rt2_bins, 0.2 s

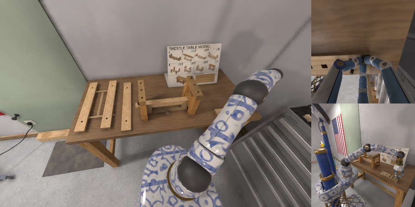R 394 -505 37, 0 0 -100, -54 -84 0, 5, tips 0 -10 146, 9 5 147, -10 5 147. Base. Camera 16 140 642, 63 -9 -77, -14 -99 0

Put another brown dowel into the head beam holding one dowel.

0 128 128 129 128 128 128 255 128 128 128 128 128 128 128 128 128 128 128 128
